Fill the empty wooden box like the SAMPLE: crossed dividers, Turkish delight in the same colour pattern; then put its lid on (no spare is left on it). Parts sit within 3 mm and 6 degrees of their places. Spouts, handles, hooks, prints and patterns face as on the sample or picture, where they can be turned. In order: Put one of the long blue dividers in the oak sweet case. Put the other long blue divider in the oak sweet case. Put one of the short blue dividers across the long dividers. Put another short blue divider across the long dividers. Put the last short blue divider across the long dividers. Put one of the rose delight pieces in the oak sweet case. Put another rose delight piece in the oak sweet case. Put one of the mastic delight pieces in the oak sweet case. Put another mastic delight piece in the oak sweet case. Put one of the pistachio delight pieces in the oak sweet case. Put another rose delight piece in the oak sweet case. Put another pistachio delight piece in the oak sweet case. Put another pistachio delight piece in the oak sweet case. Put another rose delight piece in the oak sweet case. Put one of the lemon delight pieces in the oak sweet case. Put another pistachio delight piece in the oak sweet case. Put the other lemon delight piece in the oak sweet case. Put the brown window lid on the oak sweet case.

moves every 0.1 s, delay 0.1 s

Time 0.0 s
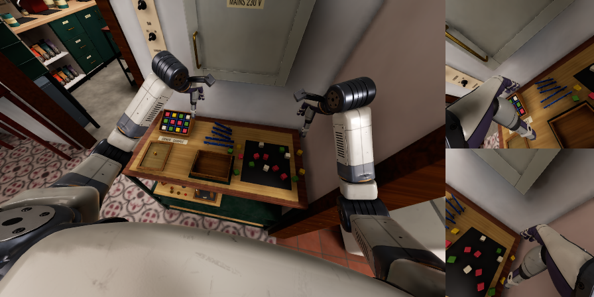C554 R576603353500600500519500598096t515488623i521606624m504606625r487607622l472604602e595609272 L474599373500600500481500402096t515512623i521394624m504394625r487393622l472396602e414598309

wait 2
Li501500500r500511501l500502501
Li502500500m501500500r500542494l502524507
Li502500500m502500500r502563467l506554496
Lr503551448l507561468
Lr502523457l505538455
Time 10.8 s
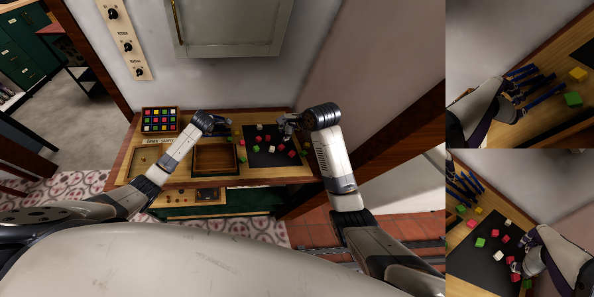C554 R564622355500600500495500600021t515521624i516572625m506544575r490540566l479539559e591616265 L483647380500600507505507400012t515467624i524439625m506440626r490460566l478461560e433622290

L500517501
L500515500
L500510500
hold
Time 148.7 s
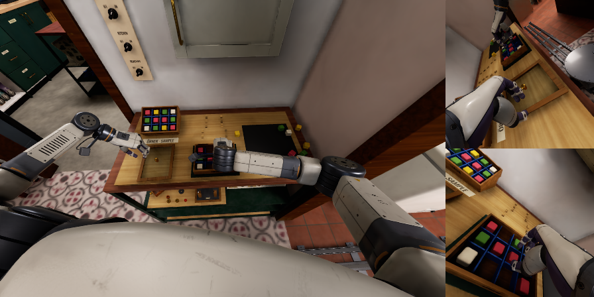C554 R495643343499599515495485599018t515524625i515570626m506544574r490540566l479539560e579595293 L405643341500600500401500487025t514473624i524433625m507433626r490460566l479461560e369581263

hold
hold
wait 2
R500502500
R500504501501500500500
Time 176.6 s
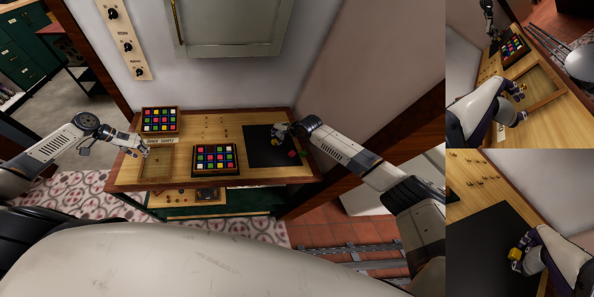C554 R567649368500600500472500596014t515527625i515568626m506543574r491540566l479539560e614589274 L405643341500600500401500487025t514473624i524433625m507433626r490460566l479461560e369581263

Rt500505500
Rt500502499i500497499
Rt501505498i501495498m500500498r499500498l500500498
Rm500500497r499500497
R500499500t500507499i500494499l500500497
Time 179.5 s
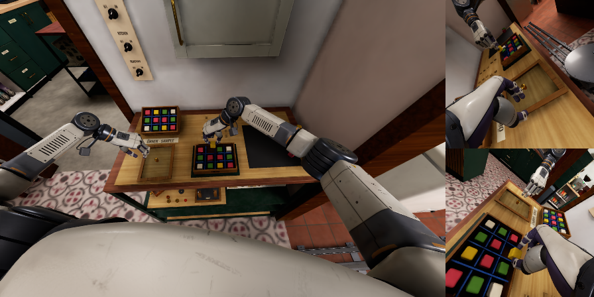C554 R485639355500600499400500498011t515529625i515565625m506544567r490541560l478540554e565587301 L405643341500600500401500487025t514473624i524433625m507433626r490460566l479461560e369581263

R500523500501498501500e496502500
R501515500t501505499i501496499e499499501
R501507500500500500500t500502500i500499500
R500503500t500499500i500501500
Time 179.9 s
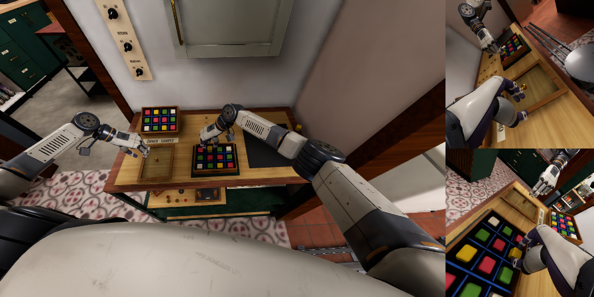C554 R484647354500600500400500494011t515529625i515565625m506544567r490541560l478540554e563587301 L405643341500600500401500487025t514473624i524433625m507433626r490460566l479461560e368581263

Rt500496500i500503500
Rt500495500i500504500
hold
hold
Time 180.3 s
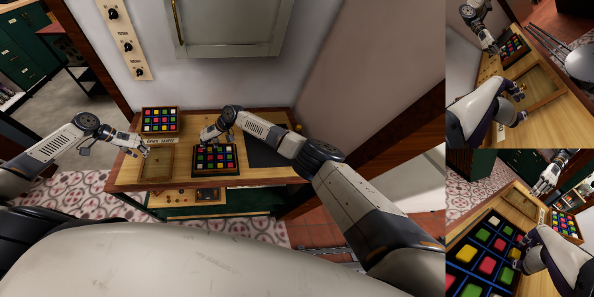C554 R484647354500600500400500495016t515525625i515568625m506544567r490541560l478540554e563587301 L405643341500600500401500487025t514473624i524433625m507433626r490460566l479461560e369581263

Rt500498500
Rt500499500i499502500
hold
hold
Ri500499500m500500502r500500502l500500502
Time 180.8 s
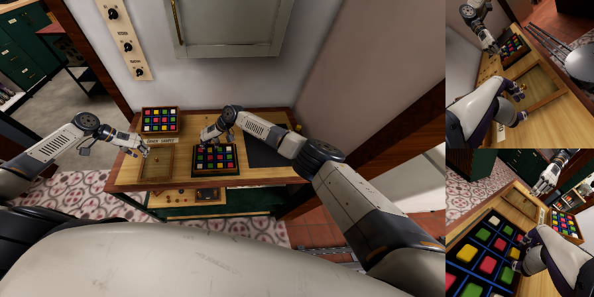C554 R484647354500600500400500495019t514523625i515571625m506544567r490541560l478540554e563587301 L405643341500600500401500487025t514473624i524433625m507433626r490460566l479461560e369581263

Rl500499502
Rm500500502
R500495500m500500502r500500502l501500501 L501497500
R500488500m500499503r500500502l501500502e505491504 L504491500
R504477501500501500500t500501500m500499503r500500502e512486505 L512487500
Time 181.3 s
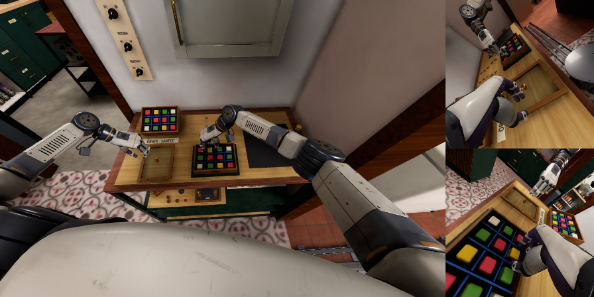C554 R484645354500600500400500495019t514523625i515570626m506544571r490541563l479540557e564586301 L406642341500600500401500487025t514473624i524433625m507433626r490460566l479461560e368580263

R510466500500504500500m500500502r500500502l500500502e521482505 L523489499
R521462499500507500500m500500502r500500502 L531495498500501500500
R535466498500510500500t501500500l500500501 L534503498499503500500
R545475498500512500500m500500502r500499501 L528509498
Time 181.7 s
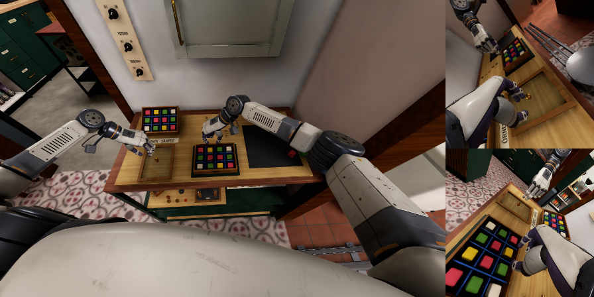C554 R492632354500600500400500503017t515524625i515570626m506543573r490541565l478539559e576579302 L416640341500600500401500489025t514473624i524433625m507433626r490460566l479461560e369582265

R550482498499512500500 L518512500500502500500
R552487498499512500500e548492483 L509510500
R553490497500513500500e547493480 L503506500
R552493497500513500500e544493478
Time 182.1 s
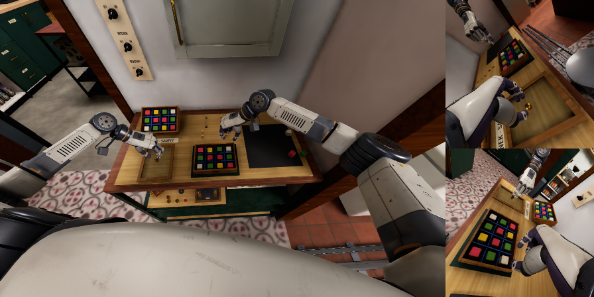C554 R512626353500600500402500520018t515524625i515570626m506543574r490540566l478539559e595576295 L421643340500600500400500490025t514473624i524433625m507433626r490460566l479461560e371585266

R553495497500512500500
R554497497499512500500
R554499497500512500500
R552501498500513500500
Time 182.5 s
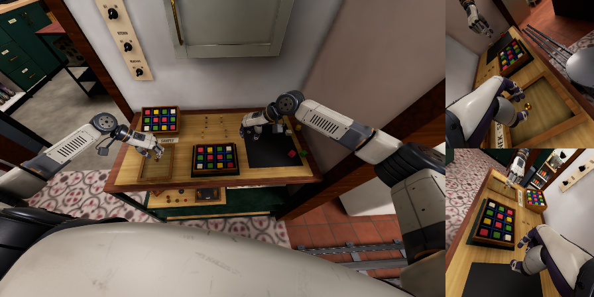C554 R533624352500600500407500537018t515524625i515570626m506543574r490540566l478539559e610575285 L421643340500600500400500490025t514473624i524433625m507433626r490460566l479461560e371585266

R548504498500512500500
R539506498499511500500e521496479
R526507499500508500500 L500500500
R514506500500506500500
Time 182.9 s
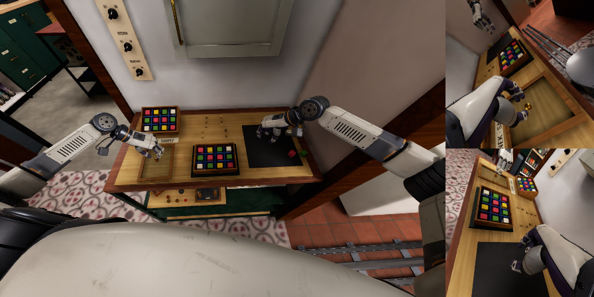C554 R549626352500600500413500550018t515524625i515570626m506543574r490540566l478539559e619574277 L421643340500600500400500490025t514473624i524433625m507433626r490460566l479461560e371585266

hold
hold
hold
L499504500
L499509500
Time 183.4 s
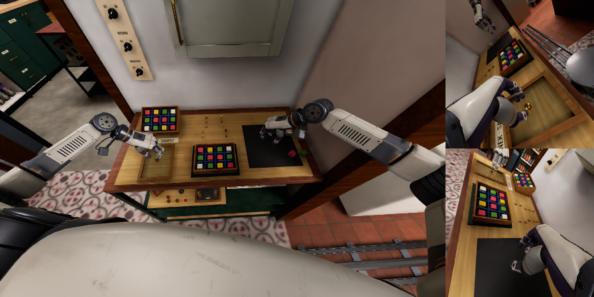C554 R550627352500600500415500552018t515524625i515570626m506543574r490540566l478539559e620574275 L421643340500600500400500490025t514473624i524433625m507433626r490460566l479461560e371585266

L500513500
R500500500 L500514500
L500513500
L500512500
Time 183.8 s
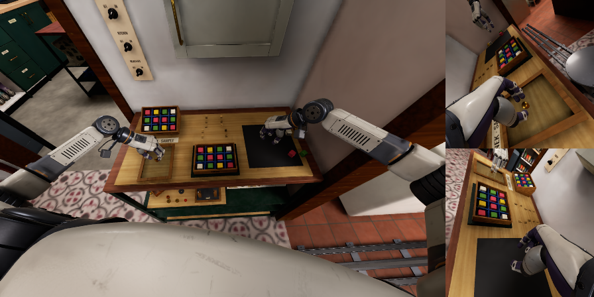C554 R550627352500600500415500552018t515524625i515570626m506543574r490540566l478539559e620574275 L421648340500600500400500490025t514473624i524433625m507433626r490460566l479461560e372588265

hold
L500503499
hold
Lt501495500i500505500m499506500
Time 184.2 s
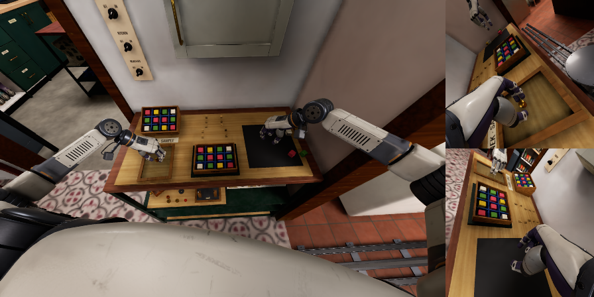C554 R550627352500600500415500552018t515524625i515570626m506543574r490540566l478539559e620574275 L421651340500600500400500490025t514473624i524433625m507433626r490460566l479461560e373589265

hold
Lt500495500i500505500m500506500
Lt500496500i500505500m500506500
Lt500496500i500505500m500506500
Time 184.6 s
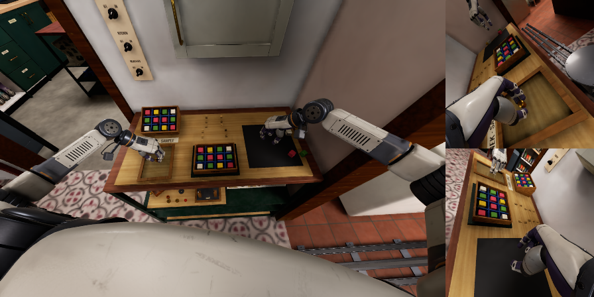C554 R550627352500600500415500552018t515524625i515570626m506543574r490540566l478539559e620574275 L421651340500600500400500490014t515468624i524438625m506439626r490460566l479461560e373589265

Lt500496500i500505500m500501499
Lt500501500i500504500
Lt500496498i499502499m500504498r500500499l500500499
Lt501491497i499504498m500506498r500500497l500500498
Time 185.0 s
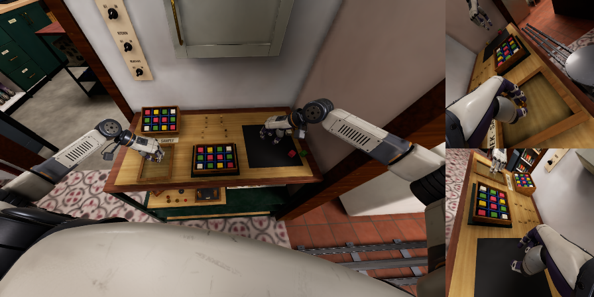C554 R550627352500600500415500552018t515524625i515570626m506543574r490540566l478539559e620574276 L421650340500600500400500490011t515468625i524442626m506441625r490460566l479461560e373589265

Lt501492498i499502499m500504499l501500497
Lt501492498m500504499r500500497
Lt501492498i499503499r500500497l501499497
Lr500500497
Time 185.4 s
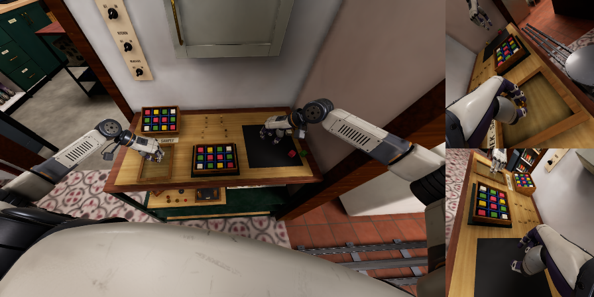C554 R550627352500600500415500552018t515524625i515570626m506543574r490540566l478539559e620574275 L421651340500600500400500490009t515466624i524442626m506443625r490460563l479461557e373589265

Lr500500497l500500498
Lr500500497l500500498
Lt501491497l500500498
Lm499505498r500499498l500499498
L500499500i499504498r500499498l500499498
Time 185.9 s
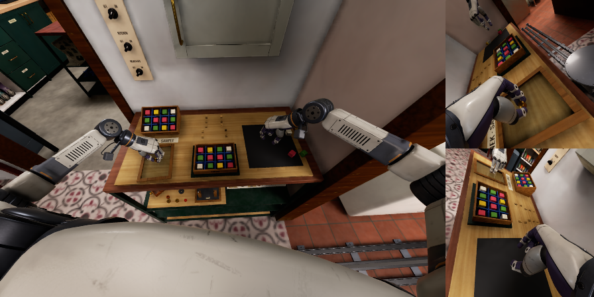C554 R550627352500600500415500552018t515524625i515570626m506543574r490540566l478539559e620574275 L421651340500600500400500490008t515466624i523442626m506443625r491460558l479460553e373589265

L500496501
L500492501i499505498r499499499l500499499
L500484500500497500500t500491498
L501477500500494500500r499499499l500499499
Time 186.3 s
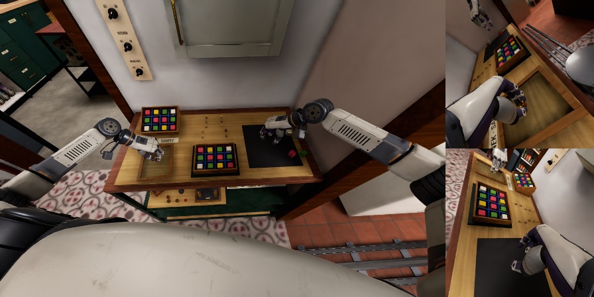C554 R550627352500600500415500552018t515524625i515570626m506543574r490540566l478539559e620574275 L421648340500600500401500489008t515466624i523441625m506444625r490459557l478459551e372587265

L507472500500488500500t500490497r500498499
L514473500500483499500m500505498
L523479500500480499500
L529486501500479500500i499506498
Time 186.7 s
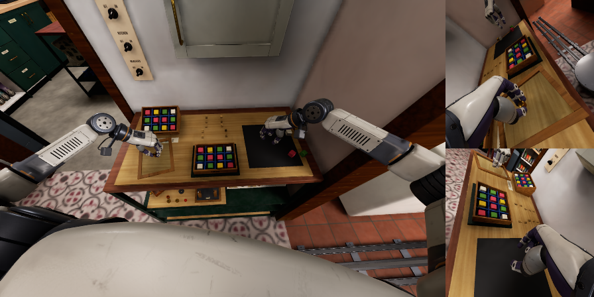C554 R550627352500600500415500552018t515524625i515570626m506543574r490540566l478539559e620574276 L425638341500600500405500469007t515465624i523441625m506444625r490457556l478458551e369581263

L533490501500479500500m500505497
L533493502500479500500
L534495501500478500500
L535496501500478500500
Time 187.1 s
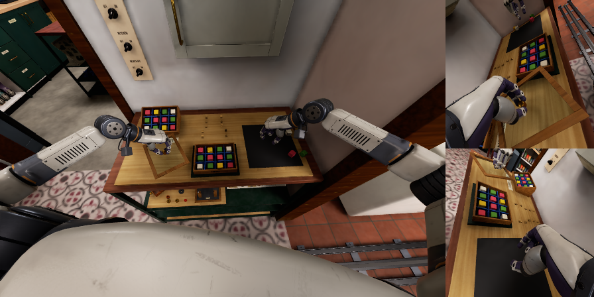C554 R550627352500600500415500552018t515524625i515570626m506543574r490540566l478539559e620574275 L438635341499600500417499444007t515465624i524441625m506444625r490457556l478458551e369582264

L535496501500478499500
L534496501500478499500
L534498501500478500500
L535498502500478500500
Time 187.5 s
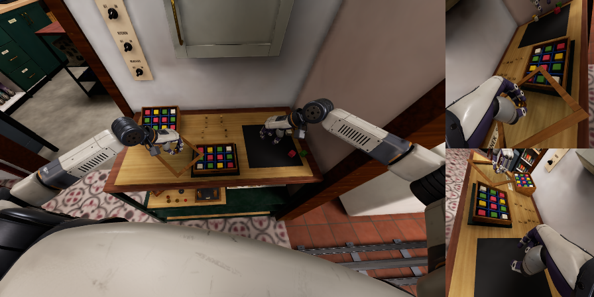C554 R550627352500600500415500552018t515524625i515570626m506543574r490540566l478539559e620574276 L452634341500600499437500422007t515465624i524441625m506444625r490457556l478458551e376594267

L535499502500478500500
L534499502500478500500
L535500501500478500500
L534500501500479501500
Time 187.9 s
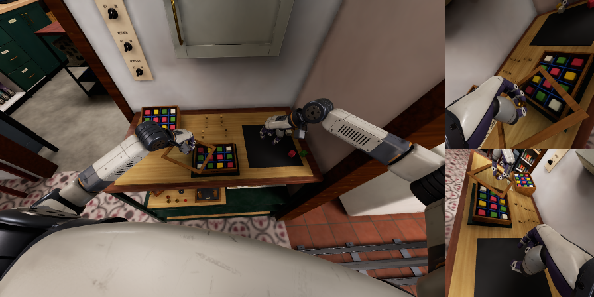C554 R550627352500600500415500552018t515524625i515570626m506543574r490540566l478539559e620574275 L465634342501600499463500407007t515465624i524441625m506444625r490457556l478458551e392610273

L534501501500479501500
L534501502500479500500
L534502502501479500500
L534503501501481500500
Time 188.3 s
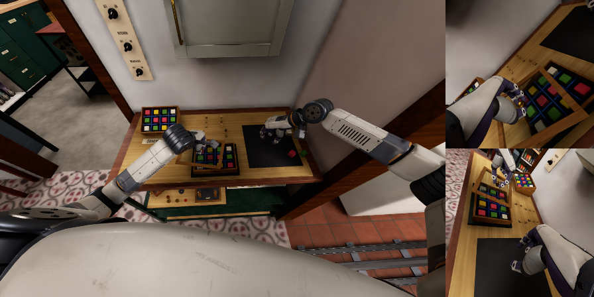C554 R550627352500600500415500552018t515524625i515570626m506543574r490540566l478539559e620574275 L479634343500600500491500400007t515465624i524441625m506444625r490457556l478458551e411620279

L532505500500486501500
L527506501500492501500
L518507501500496500500
L510506501
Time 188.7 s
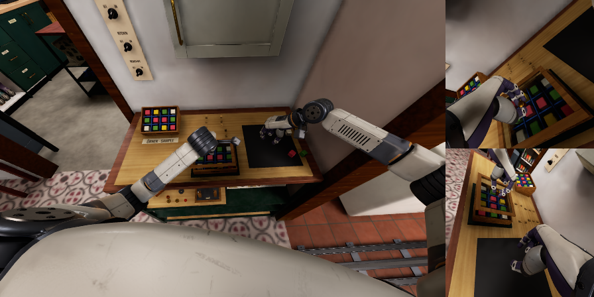C554 R550627352500600500415500552018t515524625i515570626m506543574r490540566l478539559e620574275 L489637343500600500505500400007t515465624i524441625m506444625r490457556l478458551e424624282

L504504500
hold
hold
hold
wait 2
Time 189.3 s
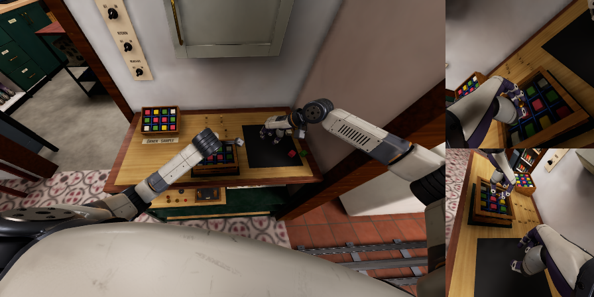C554 R550627352500600500415500552018t515524625i515570626m506543574r490540566l478539559e620574275 L490638343500600500506500400007t515465624i524441625m506444625r490457556l478458551e426625282

hold
L500502500501501500500t499490497
L500505500501502499500
L500506500502502499500
L500505500
L500505500502501499500
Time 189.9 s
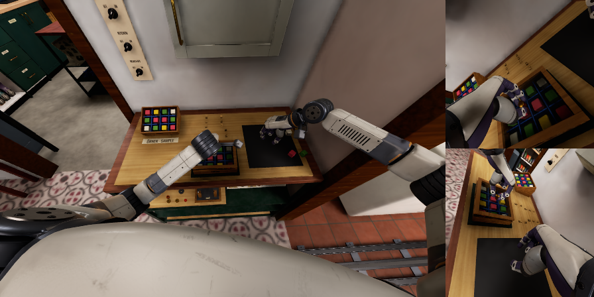C554 R550627352500600500415500552018t515524625i515570626m506543574r490540566l478539559e620574275 L490640343501600502504502400007t514465624i524441625m506444625r490457556l478458551e424625280

L500504499
L499503498
L498501497
L498501497499500500500
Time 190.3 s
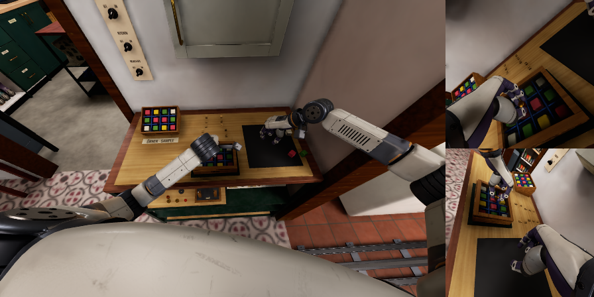C554 R550627352500600500415500552018t515524625i515570626m506543574r490540566l478539559e620574275 L490641343502600503503503400007t514465624i524441625m506444625r490457556l478458551e423625279

L498501498498500501500
L499502500
L500502501498500502500
L501502501
